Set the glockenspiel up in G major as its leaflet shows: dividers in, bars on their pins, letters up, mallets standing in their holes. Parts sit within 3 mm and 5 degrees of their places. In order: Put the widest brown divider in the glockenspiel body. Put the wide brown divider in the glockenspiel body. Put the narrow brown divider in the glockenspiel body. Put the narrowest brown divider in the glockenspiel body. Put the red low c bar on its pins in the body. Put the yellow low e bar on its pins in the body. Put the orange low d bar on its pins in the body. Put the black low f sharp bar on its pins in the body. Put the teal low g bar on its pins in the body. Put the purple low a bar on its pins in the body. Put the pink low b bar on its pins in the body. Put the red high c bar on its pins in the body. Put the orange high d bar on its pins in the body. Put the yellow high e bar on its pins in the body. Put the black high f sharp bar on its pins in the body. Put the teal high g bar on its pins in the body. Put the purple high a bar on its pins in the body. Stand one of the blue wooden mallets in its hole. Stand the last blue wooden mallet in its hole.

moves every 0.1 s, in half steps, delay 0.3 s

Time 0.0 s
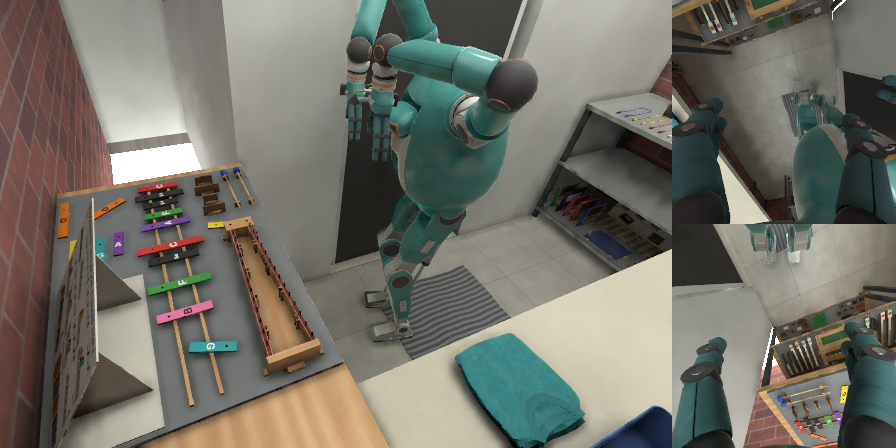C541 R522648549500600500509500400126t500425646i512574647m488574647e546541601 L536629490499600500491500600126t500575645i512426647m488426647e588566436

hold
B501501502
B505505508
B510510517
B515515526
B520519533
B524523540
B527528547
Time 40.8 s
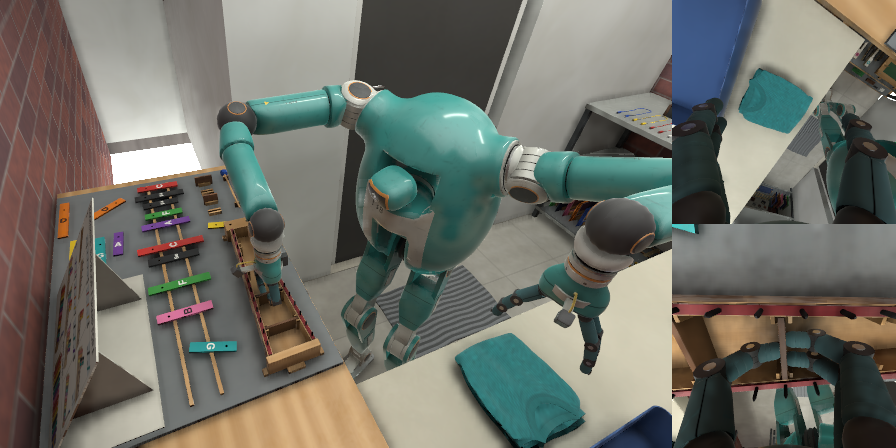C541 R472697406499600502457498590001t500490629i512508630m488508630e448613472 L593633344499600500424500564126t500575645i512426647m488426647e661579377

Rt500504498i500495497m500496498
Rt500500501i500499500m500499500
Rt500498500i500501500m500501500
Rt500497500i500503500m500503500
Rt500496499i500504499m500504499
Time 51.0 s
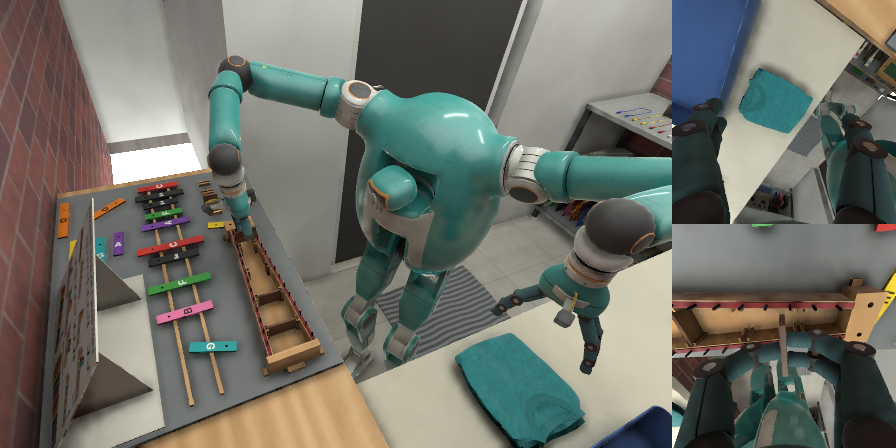C541 R455679440513599506458500591001t500490628i512508630m488508630e441600508 L593633344500600499423500564126t500575645i512426647m488426647e661579377

R508524486
R502518496
R500512500
hold
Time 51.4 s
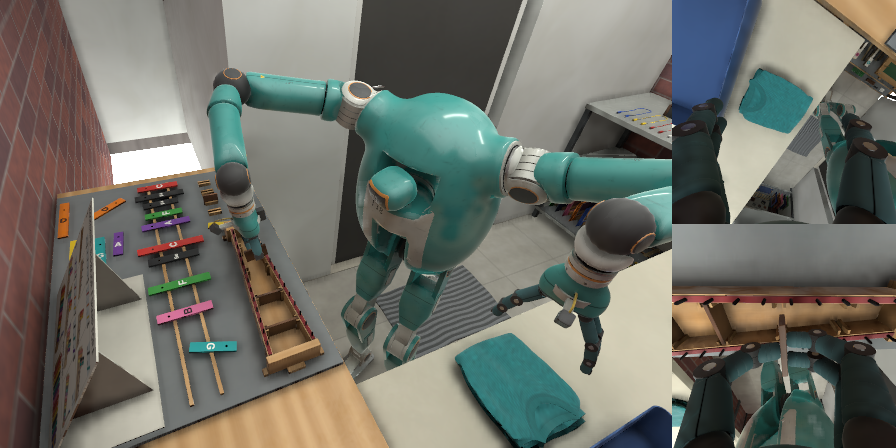C541 R462682428515599507458500591001t500490628i512508630m488508630e442603495 L593633344499600499424500564126t500575645i512426647m488426647e661580377

hold
R500500500
hold
hold
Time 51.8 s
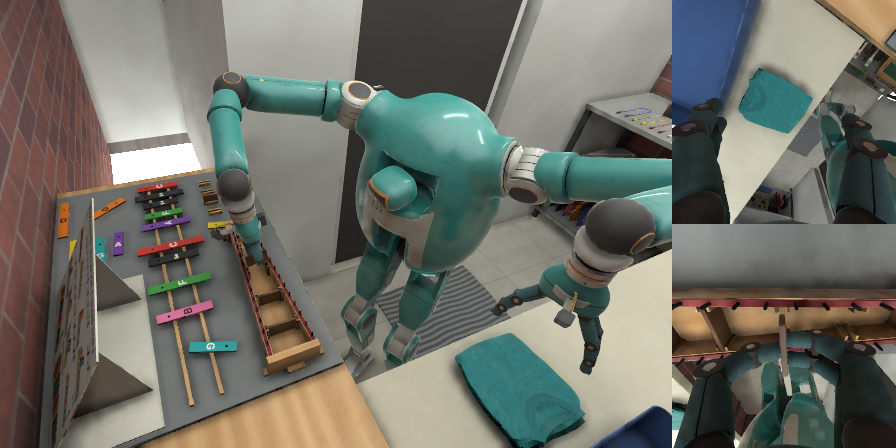C541 R462685428515599506458500591001t500490628i512508630m488508630e442604494 L593633344499600500423500564126t500575645i512426647m488426647e661580377

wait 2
R500502500502500501500
R500506500
R500508500504500500500
R498506499
R499504497502500501500
R501506498
R500508500
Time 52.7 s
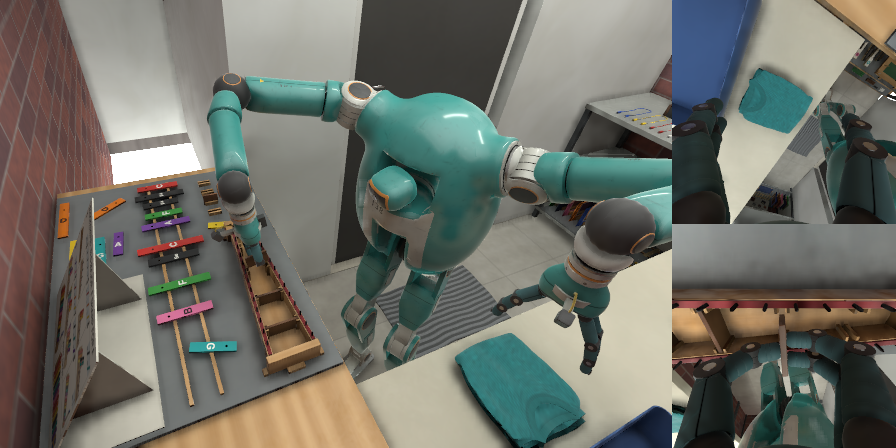C541 R462686428514599508458498591001t500490628i512508630m488508630e442605493 L593633344499600500424500564126t500575645i512426647m488426647e661580377

R498508499
R496506498
hold
R498502499
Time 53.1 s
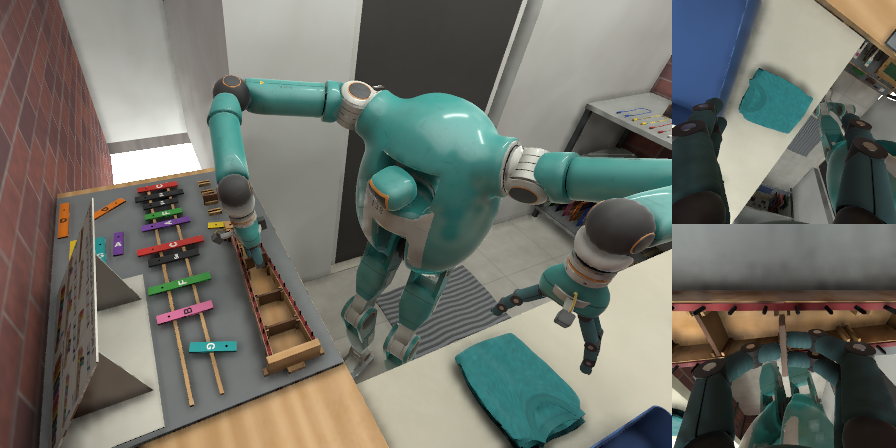C541 R462688427514599509458498591001t500490628i512508630m488508630e442606492 L593633344499600500424500564126t500575645i512426647m488426647e661580377

R498502499500500504500
R500502500497500510500
R502504501493500512500
R501506503493500512500
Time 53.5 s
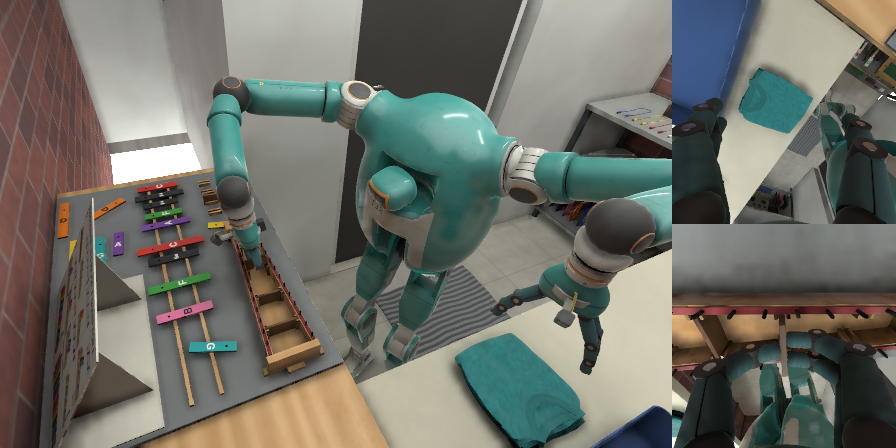C541 R462688427514599509458498591001t500490628i512508630m488508630e442606492 L593633344499600500424500564126t500575645i512426647m488426647e661580377

R504508502495500513500
R504510502495500513500
R504510502495500509500
R502510501
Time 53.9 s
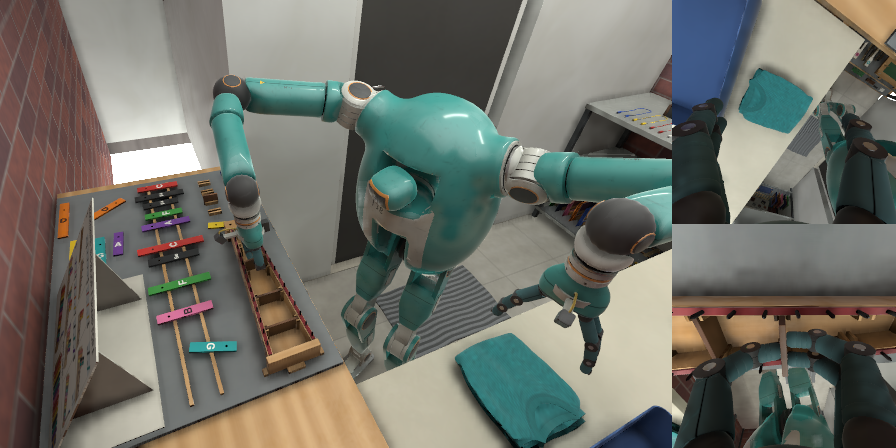C541 R462689427506600506458497591001t500490628i512508630m488508630e442605493 L593633344499600500424500564126t500575645i512426647m488426647e661580377

R502510501
R500512500
R500512500
R500512500
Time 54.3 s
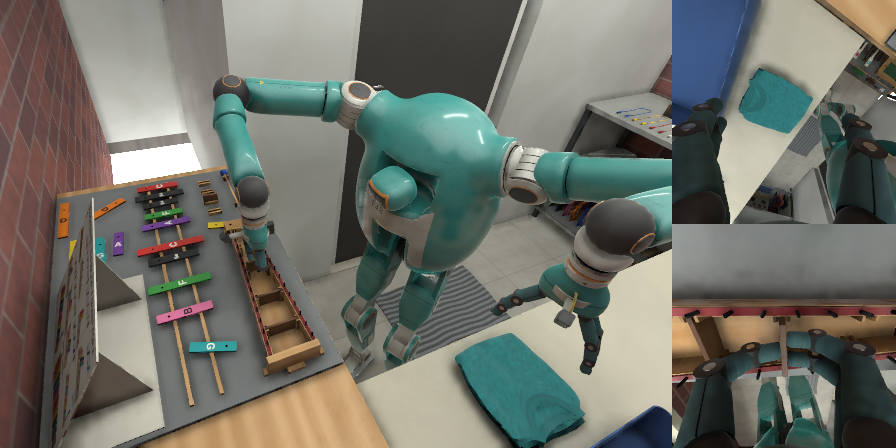C541 R462691428499600503458497591001t500490628i512508630m488508630e442605493 L593633344499600500424500564126t500575645i512426647m488426647e661580377

R500510500
R500510500
R500510500
R500510500
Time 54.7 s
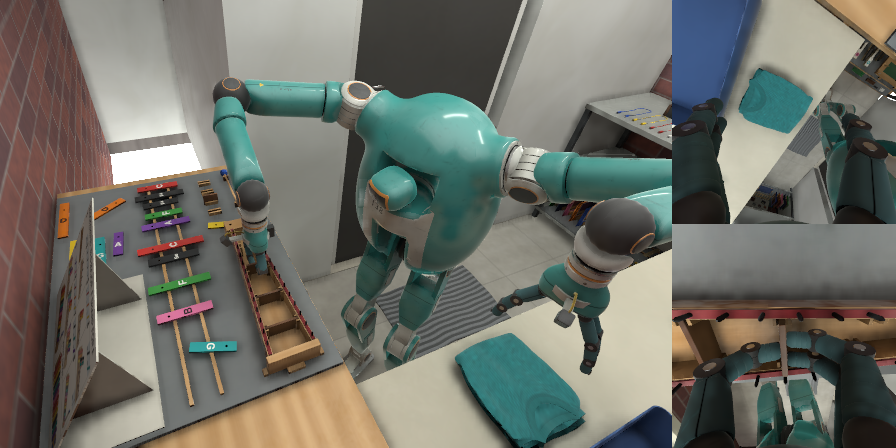C541 R462694428499600503459497591001t500490628i512508630m488508630e442607492 L593633344499600500424500564126t500575645i512426647m488426647e661580377

R500510500
R500512500
R500510500
hold
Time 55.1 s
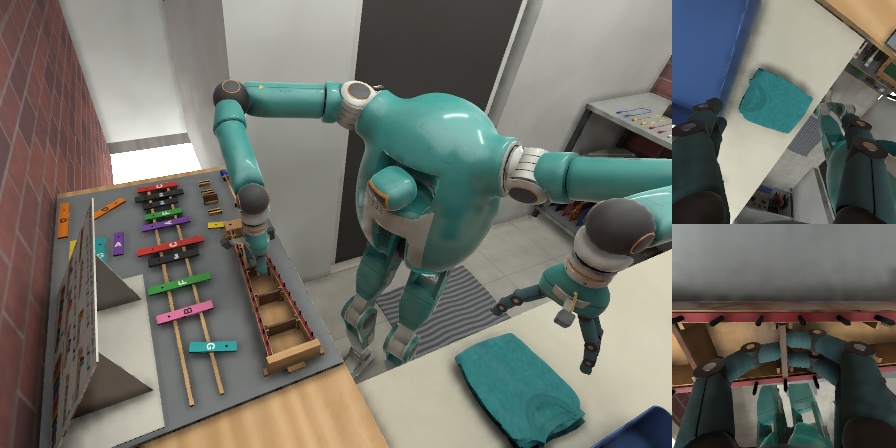C541 R462696428499600503458497591001t500490628i512508630m488508630e442608492 L593633344499600500424500564126t500575645i512426647m488426647e661580377

hold
Rt500505498i500495498m500496498
Rt500500501i500499500m500499500
Rt500498500i500501500m500501500
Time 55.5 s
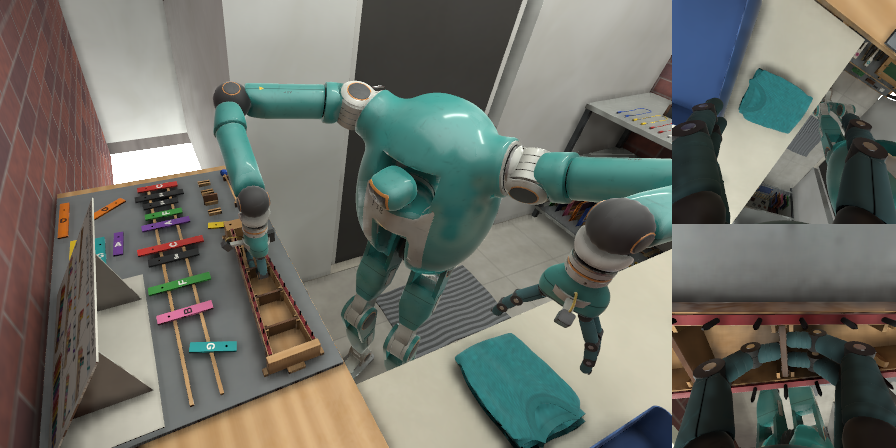C541 R462698428499600503459497591001t500490628i512508630m488509630e442609491 L593633344499600500424500564126t500575645i512426647m488426647e661580377

Rt500497500i500503500m500503500
R500502500t500496499i500504500m500504500
Rt500496500i500504500m500504500
Ri500504500m500504500
hold
Rt500499501i500502501
hold
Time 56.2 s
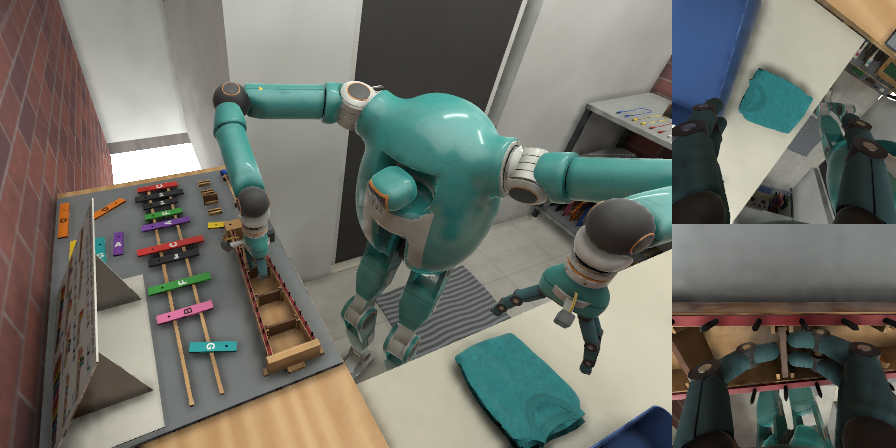C541 R462698428499600503459497591009t500486628i512512630m488512630e442609491 L593633344500600500423500564126t500575645i512426647m488426647e661580377

R500494500
R500484500e502484501
R500468500
R500448500m500500501
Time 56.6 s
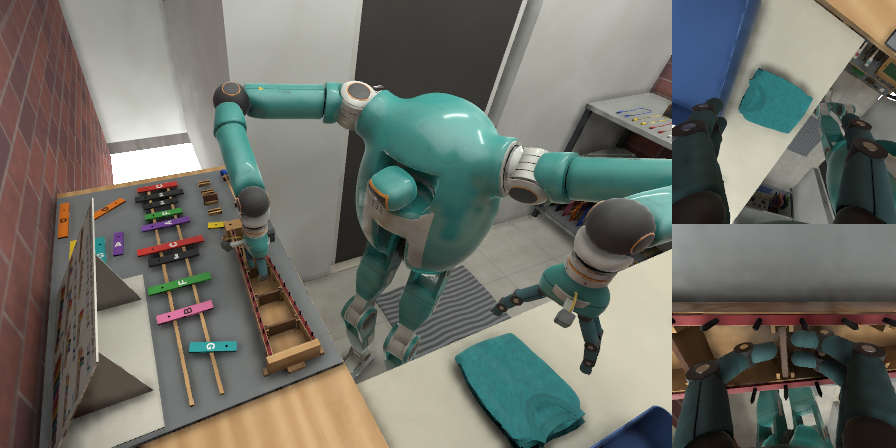C541 R462698428499600503458497591014t500484629i512515631m488515630e442609491 L593633344499600500424500564126t500575645i512426647m488426647e661580377

R495438509
R489438521
R475456541
R462480561498498499500
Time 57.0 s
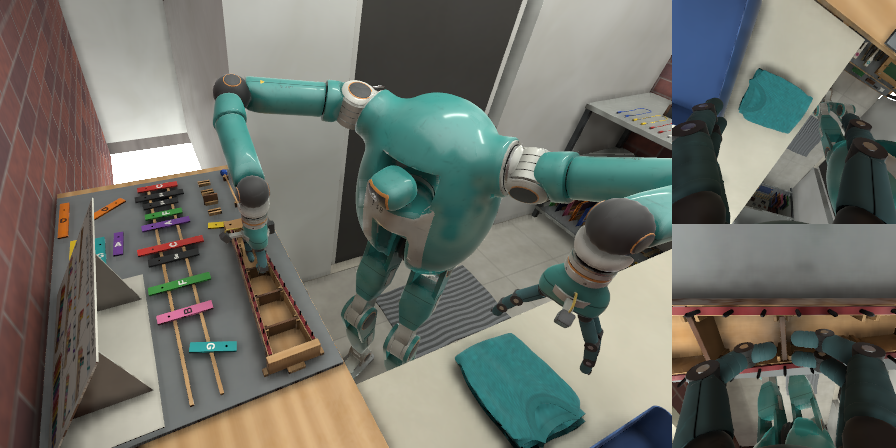C541 R462689428499600503458497591014t500484629i512515631m488515630e442605493 L593633344499600500423500564126t500575645i512426647m488426647e661579377

R451496578
R445502589500500500500
R443504592
R443504592500500500500e520482588
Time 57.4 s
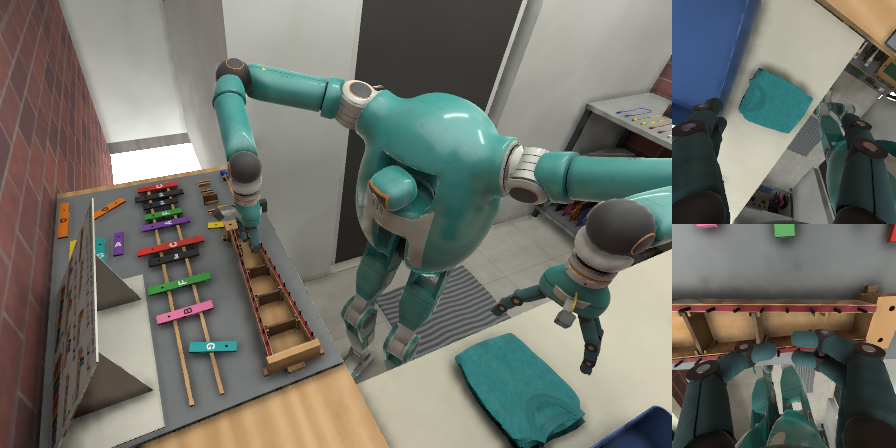C541 R456681438500600502458498591014t500484629i512515631m488515631e442599505 L593633344499600500423500564126t500575645i512426647m488426647e661579377

R444504590
R444504590
R442504591
R441504593500500500500
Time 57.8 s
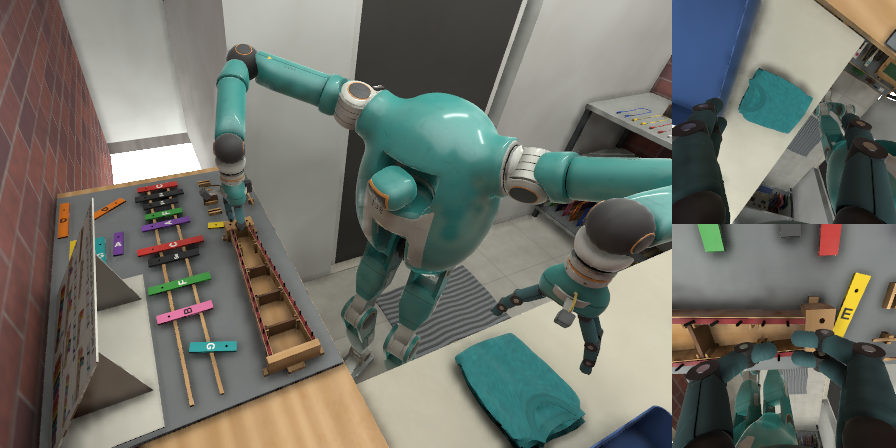C541 R443682459500600501458499591014t500484629i512515631m488515631e444596525 L593633344499600500423500564126t500575645i512426647m488426647e661580377

R443504592
R443504592
R443504589500500500500
R444504590
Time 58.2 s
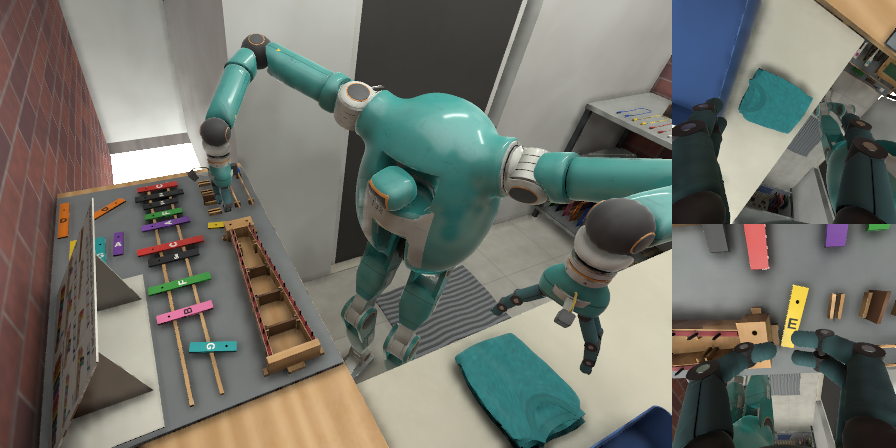C541 R431683479500600501458499591014t500484629i512515631m488515631e451594542 L593633344499600500424500564126t500575645i512426647m488426647e661580377

R450508580
R459516564
R472524544500500500500
R486532522
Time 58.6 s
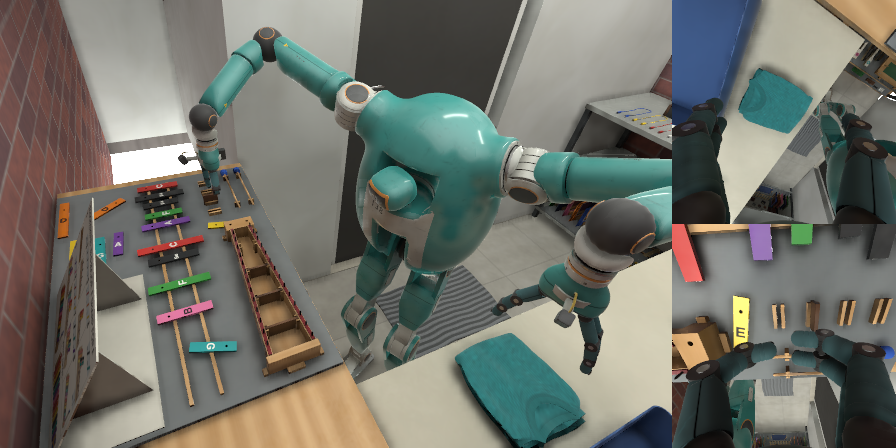C541 R419684499500600500458500591014t500484629i512515631m488515631e458591552 L593633344499600500424500564126t500575645i512426647m488426647e661580377

R494528506
R499518502
R500508500
hold
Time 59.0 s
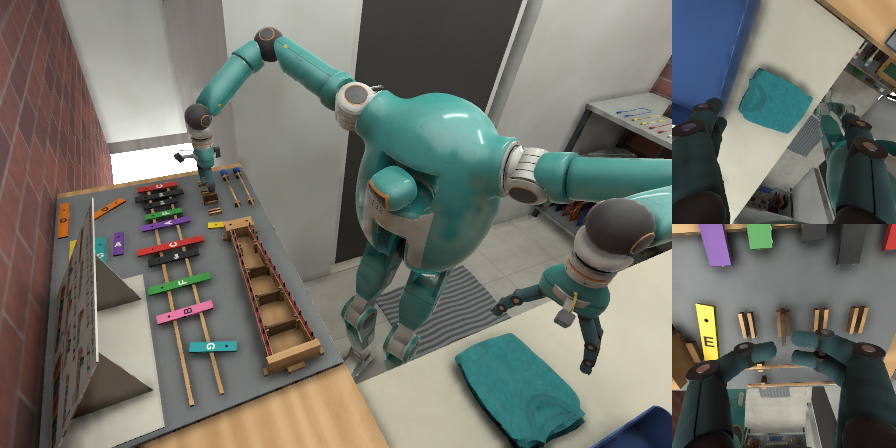C541 R414689507500600500458500591014t500484629i512515631m488515631e459592553 L593633344499600500423500564126t500575645i512426647m488426647e661580377

hold
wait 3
R500508500497500501500
R500520500
R498530499
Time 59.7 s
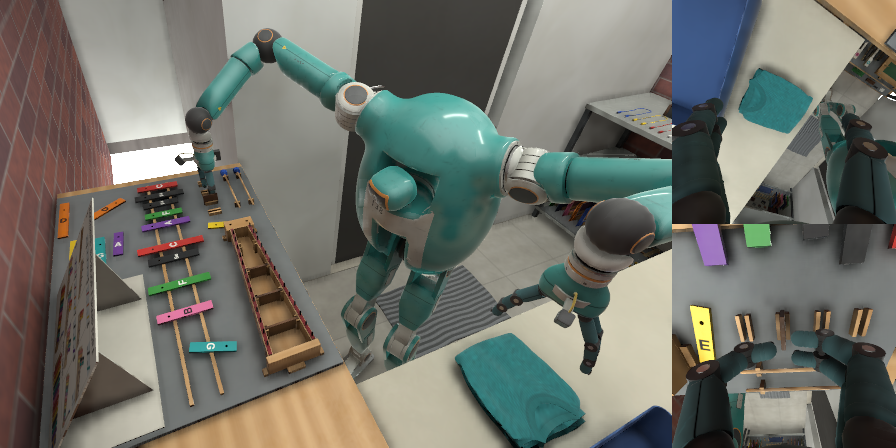C541 R413691507500600500458500591014t500484629i512515631m488515631e458592552 L593633344499600500424500564126t500575645i512426647m488426647e661580377

R496534498
R498526499
R501516498
R502508501
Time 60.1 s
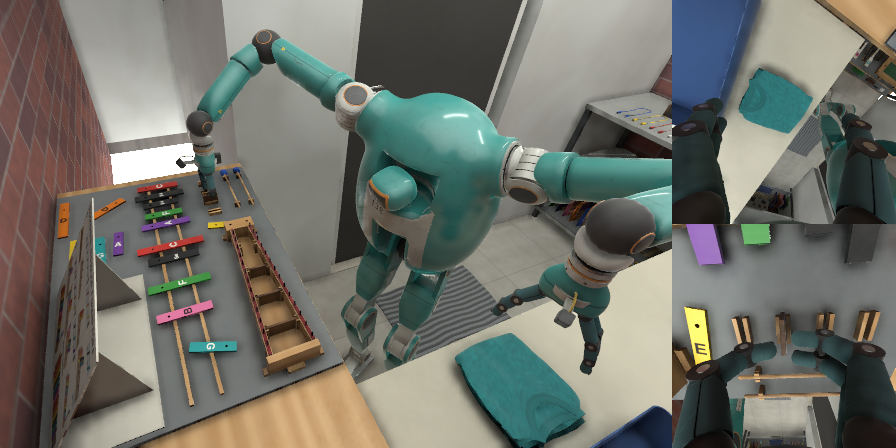C541 R413695507500600499458501591014t500484629i512515631m488515631e457593551 L593633344499600500424500564126t500575645i512426647m488426647e661580377

hold
hold
Rt500504500i500496500m500495500
Rt500505500i500495500
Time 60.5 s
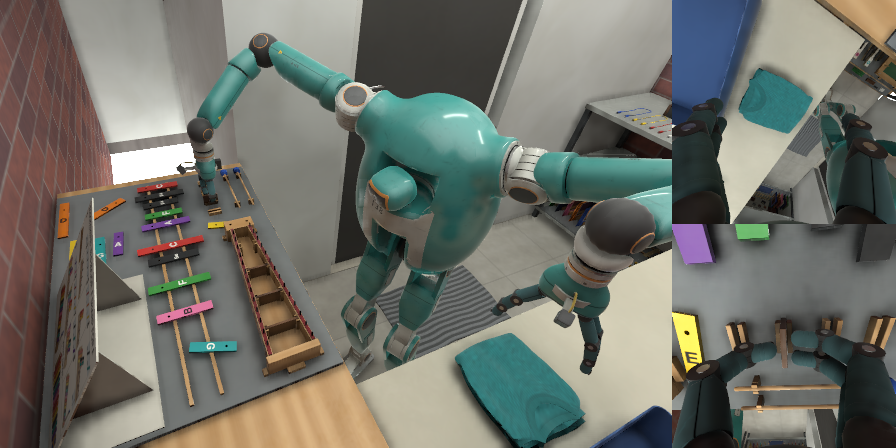C541 R413699507500600499458500591014t500484629i512515631m488515631e455595550 L593633344499600500424500564126t500575645i512426647m488426647e661580377

Ri500495500m500494500
Rt500504500i500495500m500494500
Rt500503500i500495500m500494500
Rt500498500i500495500m500499500
